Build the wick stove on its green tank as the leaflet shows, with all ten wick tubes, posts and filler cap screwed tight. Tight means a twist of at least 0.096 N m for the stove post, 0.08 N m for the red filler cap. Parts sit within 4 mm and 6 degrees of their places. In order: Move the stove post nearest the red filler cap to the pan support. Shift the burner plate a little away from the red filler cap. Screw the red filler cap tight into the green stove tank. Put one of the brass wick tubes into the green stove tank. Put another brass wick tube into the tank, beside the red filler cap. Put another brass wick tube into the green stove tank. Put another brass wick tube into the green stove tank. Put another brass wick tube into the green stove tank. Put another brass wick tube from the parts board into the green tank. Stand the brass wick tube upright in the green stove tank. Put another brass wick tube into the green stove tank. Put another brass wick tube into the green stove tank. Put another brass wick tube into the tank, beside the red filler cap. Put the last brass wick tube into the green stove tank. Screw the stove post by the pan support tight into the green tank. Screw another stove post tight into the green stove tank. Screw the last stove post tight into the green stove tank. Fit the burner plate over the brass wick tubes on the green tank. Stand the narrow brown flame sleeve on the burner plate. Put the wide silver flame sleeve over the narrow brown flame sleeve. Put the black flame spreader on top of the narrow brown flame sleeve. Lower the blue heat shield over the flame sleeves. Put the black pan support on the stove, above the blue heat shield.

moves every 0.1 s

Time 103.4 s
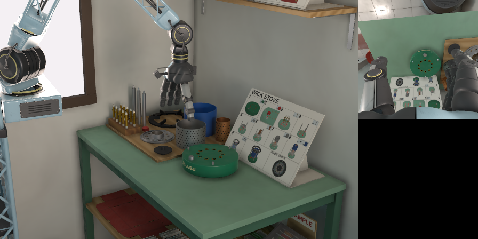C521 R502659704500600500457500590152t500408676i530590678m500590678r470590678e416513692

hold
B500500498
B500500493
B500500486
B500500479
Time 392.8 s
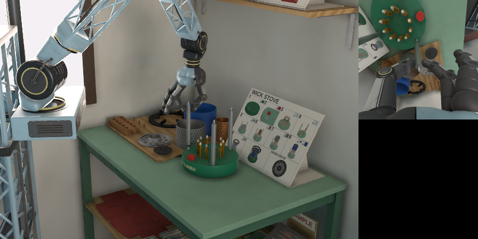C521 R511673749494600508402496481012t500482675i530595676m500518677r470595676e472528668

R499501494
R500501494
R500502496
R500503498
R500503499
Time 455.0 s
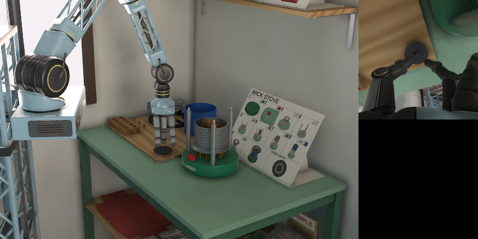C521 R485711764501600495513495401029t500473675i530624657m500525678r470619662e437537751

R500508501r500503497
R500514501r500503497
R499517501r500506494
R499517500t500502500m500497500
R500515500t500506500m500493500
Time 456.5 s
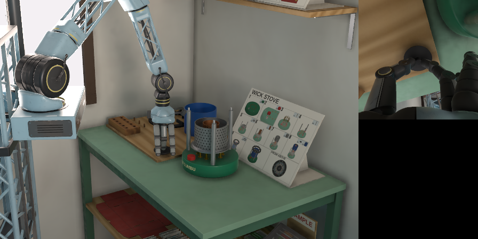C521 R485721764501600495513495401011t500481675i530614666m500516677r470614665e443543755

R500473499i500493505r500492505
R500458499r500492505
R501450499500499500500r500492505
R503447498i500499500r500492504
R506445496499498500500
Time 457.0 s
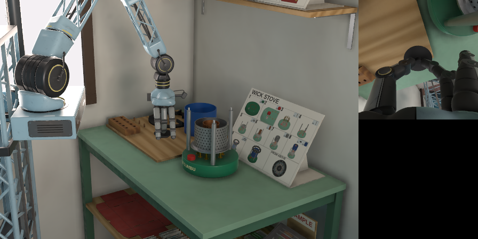C521 R485698764501600496513496401011t500482675i530606671m500516677r470600674e430529747

R507445495499496500500r500495502
R510446494499495500500i500496502r500496502
R515447492499495501500i500494503
R520450489500493501500
R525454484500490500500i500495503
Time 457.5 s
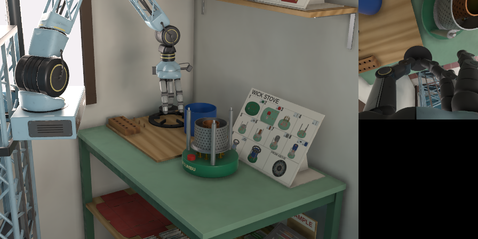C521 R492670760501600496523496403011t500482675i530601673m500516677r470594677e419514732

R532461480499487500500i500495502
R539471477499485500500
R545484475499483500500
R547494473500481500500i500498501
R546502472500481500500
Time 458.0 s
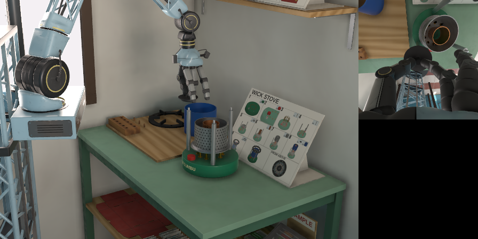C521 R513656748503600496551495414011t500482675i530596676m500516677r470594677e428512722

R544507473500483500500
R539512476500485500500
R531517481500488499500
R521519487500492499500
R511519493500496499500
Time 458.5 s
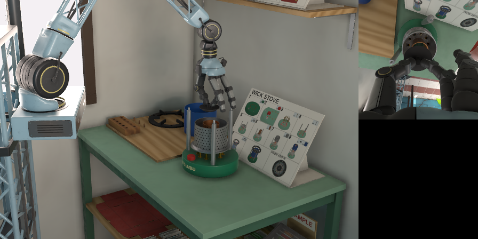C521 R532664736503600496571495430011t500482675i530594677m500516677r470594677e444519720

R504514497500498499500
R501506499
R500501500
hold
hold
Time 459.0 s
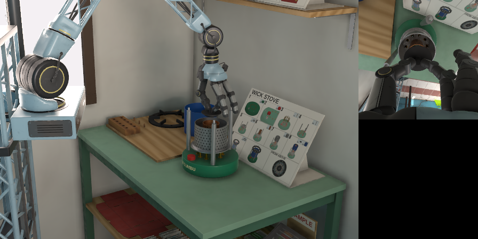C521 R533668736504600496572495431011t500482675i530594677m500516677r470594677e447521720

R500504500501500500500
R499508499
R500511499
R500511500
R499511500501500500500
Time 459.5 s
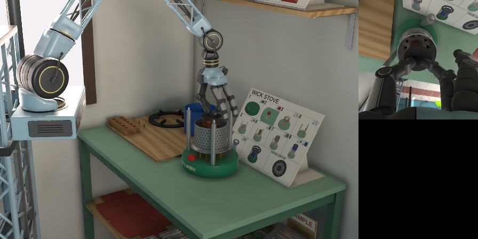C521 R533672736504600497572495431011t500482675i530594677m500516677r470594677e449522721

R499511499
R500509499
R500508500
R499508501
R499508500
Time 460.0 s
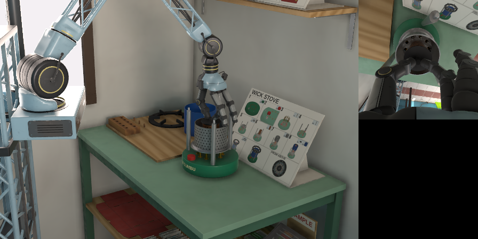C521 R533677736504600498572496431011t500482675i530594677m500516677r470594677e452525722

R500504500
hold
R500500500
hold
Rt500509497m500486495
Rt500503499m500495498
R500501500t500499500m500501500
hold
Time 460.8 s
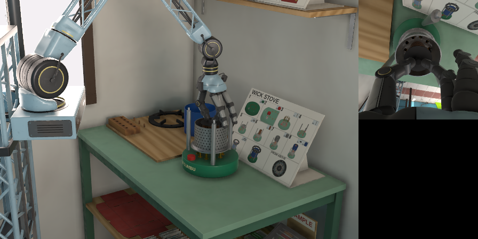C521 R533678736504600498572496431014t500481675i530594677m500518678r470594677e452525722

Rt500499500
Rt500498500m500500499
Rt500496500m500503500
Rt500495500m500504500
R500499500t500495500m500503500
R500492500m500501500
R500482500t500498501i500506497r500506497
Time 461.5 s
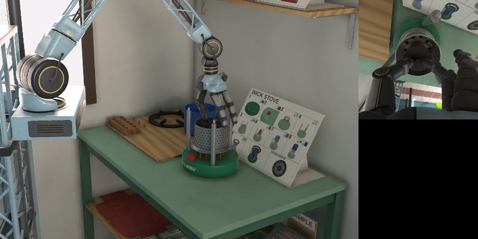C521 R533677736504600498572496431023t500476675i530594677m500522677r470594677e452525722

R500470501i500517491m500501501r500517491
R499464505500499501500t500497501i500520489m500504501r500523486
R499470516500498501500t500494501i500518489m500507501
R498481525500497501500t500490500i500512491m500510500r500513490
R499492529500497500500t500488500i500506495m500511500r500509493e494502512
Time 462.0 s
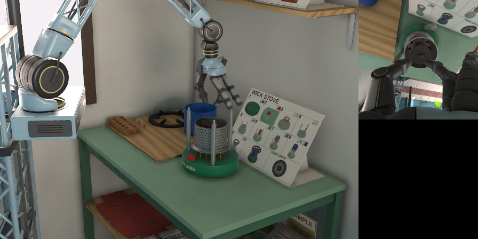C521 R533662742503600498574496433035t500470676i530617663m500528678r470618662e444519720

R498498527500497500500t500488500i500505496m500512500r500506495e497505514
R498501526500497501500t500488500i500505496m500512500
R499503525500497501500t500488500i500505496m500512500
R499505525500497500500t500487500m500512500r500503497
R498506526500497500500t500487500m500512500
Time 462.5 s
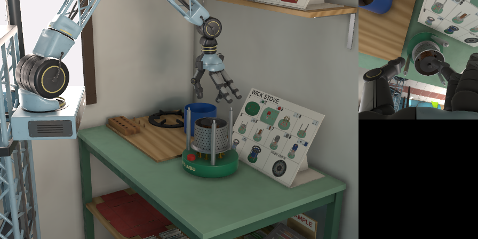C521 R532663756503600498578497437070t500453676i530624658m500546678r470621660e444522727

R498505526501497500500t500487500m500511500
R498506525501497500500t500488500m500511500r500505496
R498507524500497500500t500488500m500511500
R498506525500497500500t500488500m500512500r500502498
R499506525501497500500t500487500m500512500
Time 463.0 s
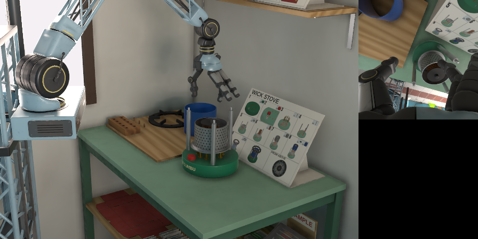C521 R530666770502600498581497442105t500435676i530624657m500564679r470625657e445527733

R499507525501497500500t500488500m500511500
R498507525500497500500t500488500m500511500
R498506525500497500500t500487500m500511500
R498506525501497500500m500511499
R499506524501497500500t500491500m500511499
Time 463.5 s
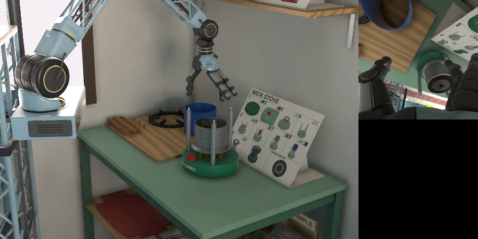C521 R529670784502600499584498446142t500417676i530624657m500582679r470624657e446532740

R498507525500497500500t500493501m500509500
R498507526500497500500m500505500
R498506525501497500500t500495499
R499506524501497500500t500497499
R499506524500497500500
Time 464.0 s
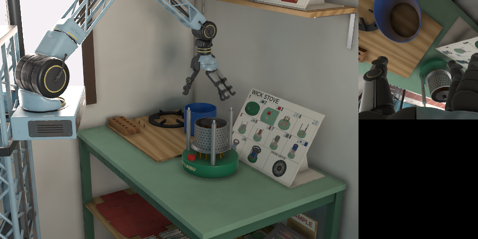C521 R528674798502600499587498451152t500408676i530624657m500590678r470624657e447538746

R498507525500497500500
R498506525501497500500
R498506525501497500500
R499506525500497500500
R499508525500497500500
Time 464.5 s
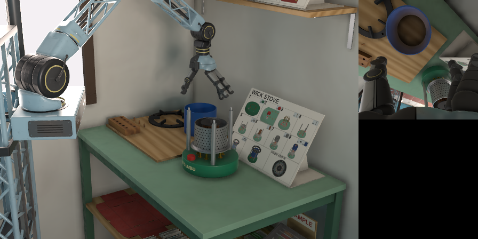C521 R527677812501600499590498456152t500407676i530624657m500590678r470624657e448546753

R499508524501498500500
R498509523501498500500
R498512524500497500500
R498516523500497500500
R499518515
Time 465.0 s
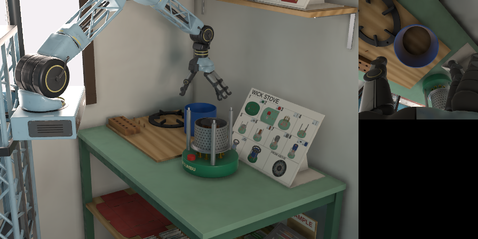C521 R527682823501600499592499461152t500407676i530624657m500590678r470624657e450556760

R500516506
R500510501
hold
hold
hold
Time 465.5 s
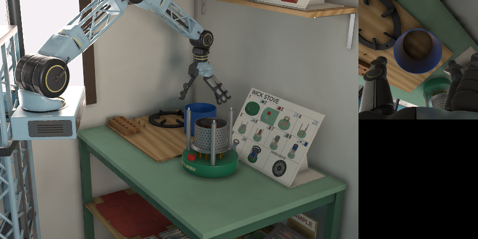C521 R526688826501600499592499461152t500407676i530624657m500590678r470624657e451559761

hold
R500507499
R501515500
R501521500
R501522500t500502500m500498500
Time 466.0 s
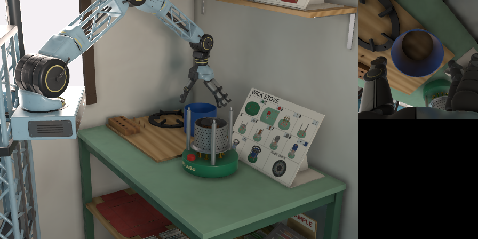C521 R527694826501600499592499461152t500407676i530624657m500590678r470624657e452562763

R500520500t500505500m500495500
R500516500t500505500
R500509500t500505500m500496500
R500502500t500501501
Rt500506503i500497503m500490503r500497503
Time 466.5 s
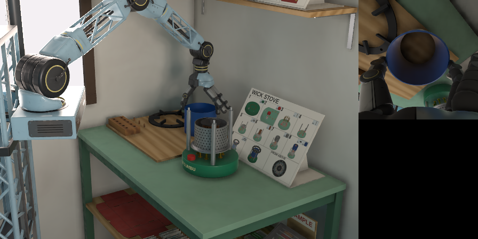C521 R527701827501600499592499461149t500412676i530624657m500584678r470624657e454566764

Rt500513504i500494505m500479505r500493506
Rt500519505i500493506m500471506r500493506
Ri500492506r500492506
Rt500519504i500492506m500470504r500492506
R500499499t500518504i500492506r500492506
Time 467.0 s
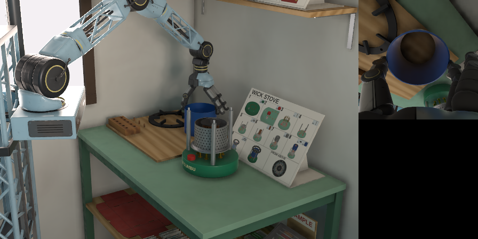C521 R527701827501600499592499461144t500415677i530615665m500582679r470614665e454566764

R500491499i500492505r500492505
R500480499i500492505r500492505
R499465498500499500500i500493504r500494504
R497455495i500493504r500493504
R493449490500499500500e484466487
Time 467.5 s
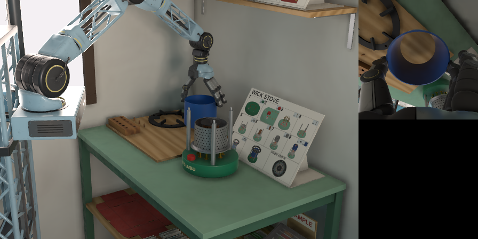C521 R526688826501600500592499462144t500415677i530603673m500582679r470604673e451558761

R489449485i500495503r500498501
R485453478500498501500i500496502r500498501
R482458472500497501500
R478464467500497501500
R475468463499497500500
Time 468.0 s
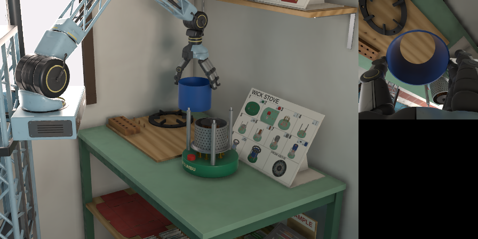C521 R518664813501600501594499465143t500415677i530597676m500581679r470599675e440536748

R473475460499497500500i500499500r500499500
R472479458499496501500
R474481456499496501500i500498500r500498500
R478480454499496501500r500497501
R485480452499496501500
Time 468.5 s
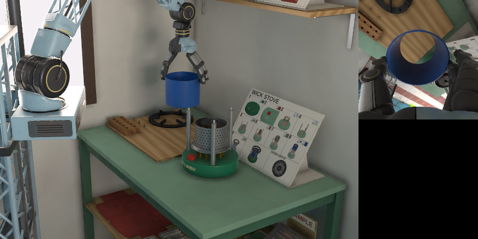C521 R505653792502600501596498471143t500415677i530595676m500581679r470597675e429517730

R494479451499496501500
R505479451499496501500
R514480452499496501500
R523481455499496500500
R530481458499496500500
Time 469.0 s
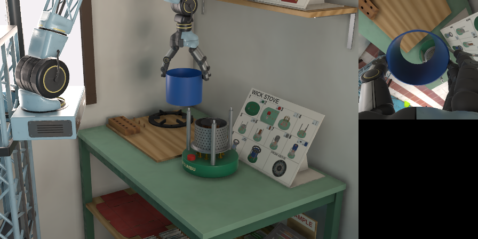C521 R508642764502600501598499480143t500415677i530595676m500581679r470596676e425508713

R533482460499496500500
R534484460500496500500
R534487461500497500500e512502492
R533491463499497500500
R528499468499497500500
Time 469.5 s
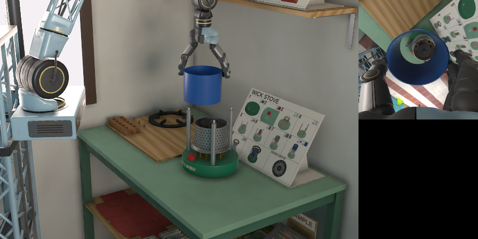C521 R527634743501600500599499487143t500415677i530595676m500581679r470596676e431508707

R523507474500498500500
R514513483500499500500
R507515492
R502510498
hold
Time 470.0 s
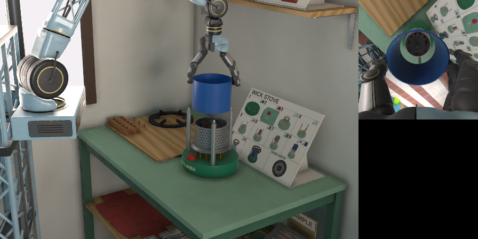C521 R534640736501600500599499489143t500415677i530595676m500581679r470596676e438511707

R499499500
hold
hold
hold
R500507500
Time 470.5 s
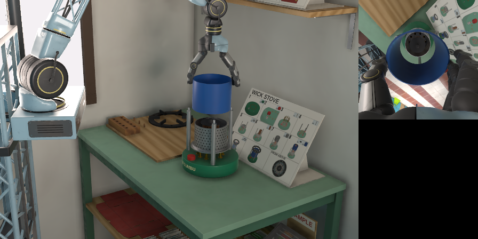C521 R534640736501600500599499489143t500415677i530595676m500581679r470596676e438511707

R500517500
R500529499
R500536499
R500540498500500499500
R500541498501500499500
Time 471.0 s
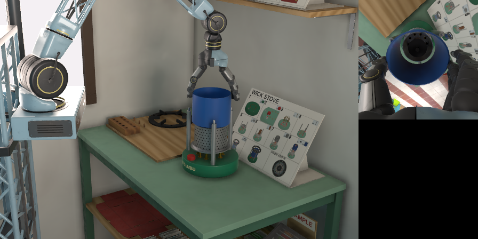C521 R534656735501600500599499489143t500415677i530595676m500581679r470596676e445516711

R499540499
R499537499
R500529499
R500519499
R500509499
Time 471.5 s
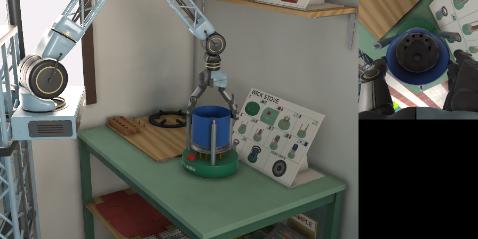C521 R534674735501600501599499489143t500415677i530595676m500581679r470595676e454523714

hold
hold
hold
R499503501
R499506501
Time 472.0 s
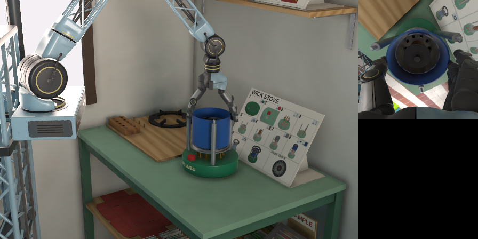C521 R534676735501600501599499489143t500415677i530595676m500581679r470595676e454523714

R499507501
R499505500
R499505500
R500505500
R500503500
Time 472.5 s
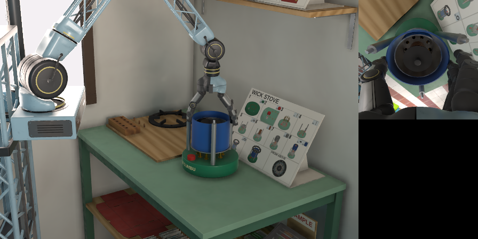C521 R534680735501600501599499489143t500415677i530595676m500581679r470595676e456525715

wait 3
R500501500t500509502m500485503
Rt500501500m500500501
Rt500499500m500501500
hold
R500500500500500500500t500499501m500499501
Rt500499501i500502499m500501501r500502499
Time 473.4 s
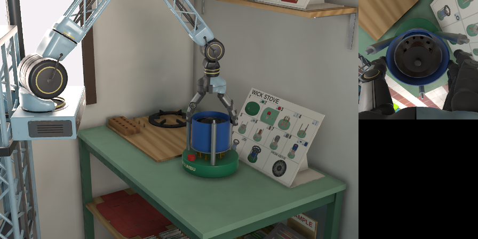C521 R534680736502600501599498489149t500412676i530595676m500584679r470596676e456525716

Rt500497501m500504501
R500499499t500497500
R500492499
R500481500t500501500
R499469501t500500499i500512494m500501499r500512494
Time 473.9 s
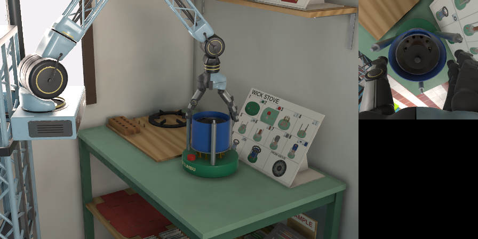C521 R534674735502600501599498489152t500409677i530597675m500588680r470598675e454523715

R498463503t500499500i500516491r500517490
R494463511i500520488m500502499r500516490
R490469522500499500500t500501500i500519487m500500499r500518487
R484483534t500506499m500496499e481494513
R480496542499498500500t500509499m500493499
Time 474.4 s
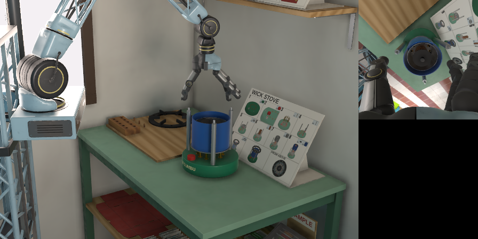C521 R528659747502600501599498490150t500412677i530623658m500586678r470624658e443516714

R479507546t500510499m500491499
R479513545500499500500t500509500m500490500
R478516544500499501500t500508500m500490500
R478517545500498500500t500507500m500490500
R478518545500498500500t500506499m500489500
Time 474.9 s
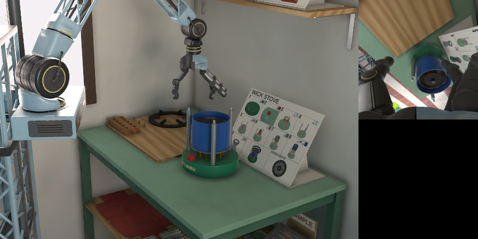C521 R516667771502600500600498493122t500425676i530624657m500570678r470624658e439520727

R479518544501498500500t500506499m500489500
R479518544t500507500m500489500
R478518544500499500500t500508500m500489500
R478518544500498500500t500508500m500489500
R479518544t500509500m500489500
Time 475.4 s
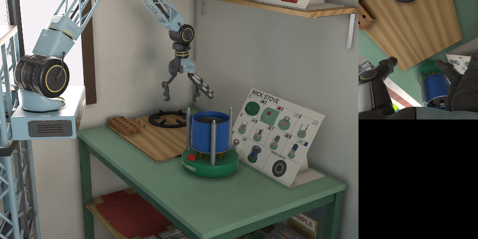C521 R504677795502600500600498496095t500435676i530624657m500553678r470624658e437528741

R479518543501498499500t500509500m500495500
R479517544t500509500m500495500
R479517545t500509500m500496500
R479518544500498500500t500509500
R478518544t500503500m500499500
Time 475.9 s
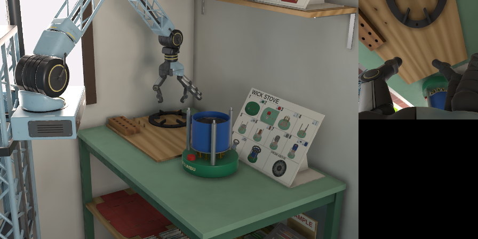C521 R492687819502600500600498499076t500447676i530624657m500546678r470624658e433538755

R478518544t500502500i500499501m500492499r500500499
R479518544501498499500i500500499m500499500r500501499
R479518544t500504500
R478517544501498500500t500506500i500499500m500495500r500503498e487527526
R479518543t500511499i500496504m500486498r500498501e487528525
